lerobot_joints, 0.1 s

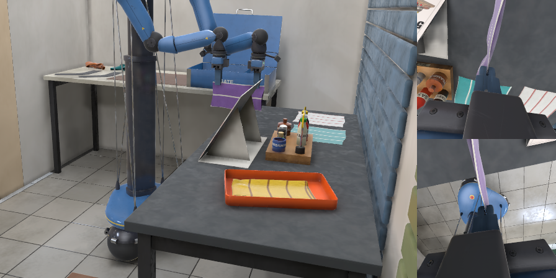R joints -50 24 81 0 -105 9, 403 164 208, 0 0 -100, 65 -76 0, 2. L joints 8 20 88 0 -108 -148, 546 285 209, 0 0 -100, -65 76 0, 2. Torso joints 837. Base. Camera 2139 -1051 568, -79 54 -29, 55 83 4
{"right_j1.pos": -49.6, "right_j2.pos": 24.0, "right_j3.pos": 81.0, "right_j4.pos": 0.0, "right_j5.pos": -104.8, "right_j6.pos": 9.3, "right_grip.pos": 3, "left_j1.pos": 8.4, "left_j2.pos": 19.7, "left_j3.pos": 87.7, "left_j4.pos": -0.2, "left_j5.pos": -107.6, "left_j6.pos": -148.0, "left_grip.pos": 2, "t1.pos": 837.5, "forward.pos": 0.0, "left.pos": 0.0, "turn_left.pos": 0.0}

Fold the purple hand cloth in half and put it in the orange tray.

{"right_j1.pos": -49.6, "right_j2.pos": 24.1, "right_j3.pos": 80.8, "right_j4.pos": 0.0, "right_j5.pos": -104.7, "right_j6.pos": 9.3, "right_grip.pos": 1, "left_j1.pos": 8.4, "left_j2.pos": 19.7, "left_j3.pos": 87.7, "left_j4.pos": -0.3, "left_j5.pos": -107.5, "left_j6.pos": -148.0, "left_grip.pos": 1, "t1.pos": 837.4, "forward.pos": -27.5, "left.pos": -38.7, "turn_left.pos": 0.1}
